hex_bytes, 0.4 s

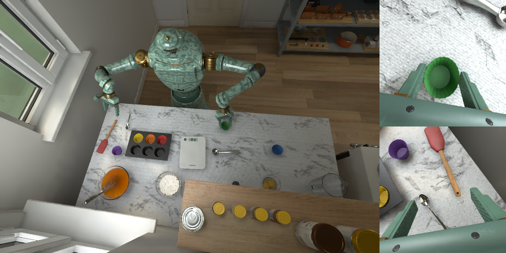R -615 1042 573, -23 86 -45, -88 1 47, 91. L 148 1158 492, 11 85 -51, -97 -1 -23, 56. Base. Camera 2055, -8 92 39, 100 8 0

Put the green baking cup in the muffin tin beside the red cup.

8008008008008008002C3989A5160E7997FA8AB810800800800
